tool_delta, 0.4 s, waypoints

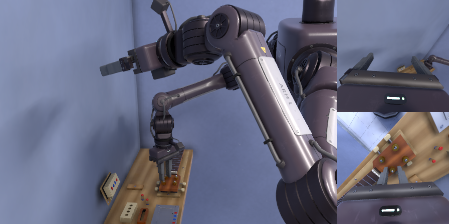R -35 695 1346, 0 100 0, -70 0 -71, 26. L -92 163 831, -71 29 64, 66 -5 75, 110. Base. Camera 1592, -1 31 95, 100 3 0

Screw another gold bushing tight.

R501499486500499410500 L500500500500500500500 B500500500
